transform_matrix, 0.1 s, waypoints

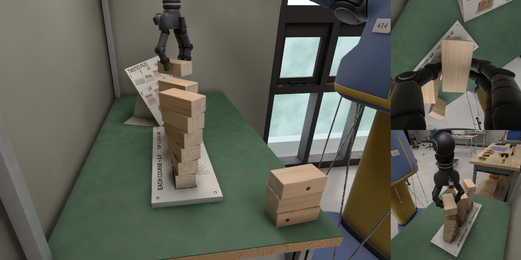R 743 -354 321, -1 0 -100, -85 -53 1, 55, tips 0 -39 177, 15 38 178, -15 38 178. Base. Camera 961 539 486, -29 -86 -43, -95 32 0
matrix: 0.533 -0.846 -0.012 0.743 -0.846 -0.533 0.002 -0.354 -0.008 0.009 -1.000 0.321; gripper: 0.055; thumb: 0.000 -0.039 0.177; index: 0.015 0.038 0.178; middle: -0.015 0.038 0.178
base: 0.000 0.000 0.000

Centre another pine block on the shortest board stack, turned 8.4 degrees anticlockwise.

matrix: 0.521 -0.853 -0.012 0.743 -0.853 -0.521 0.000 -0.354 -0.006 0.010 -1.000 0.289; gripper: 0.041; thumb: 0.000 -0.025 0.174; index: 0.015 0.027 0.176; middle: -0.015 0.027 0.176
base: 0.000 0.001 -0.001
